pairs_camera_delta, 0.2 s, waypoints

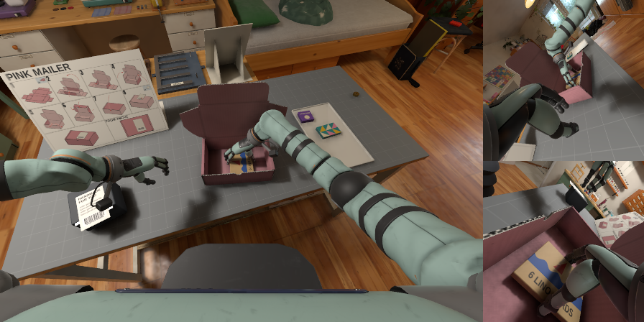R -4 -1 727, -1 55 84, -100 7 -5, 81, tips 13 -11 103, 17 84 105, 3 84 105. L -239 45 564, 13 44 89, -75 63 -20, 30, tips 13 -18 105, 18 -60 105, 4 -60 105. Base. Head 0 55. Camera 625, 0 -54 -84

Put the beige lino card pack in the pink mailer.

R: position x=+0 y=+0 z=+0 rotation rx=+0.0 ry=-0.1 rz=+0.1 thumb thumb_x=+0 thumb_y=-1 thumb_z=+0 index index_x=+0 index_y=+1 index_z=+0 middle middle_x=+0 middle_y=+1 middle_z=+0 | L: position x=+0 y=+0 z=+0 grip=+1 thumb thumb_x=+0 thumb_y=+0 thumb_z=+0 index index_x=+0 index_y=+0 index_z=+0 middle middle_x=+0 middle_y=+0 middle_z=+0
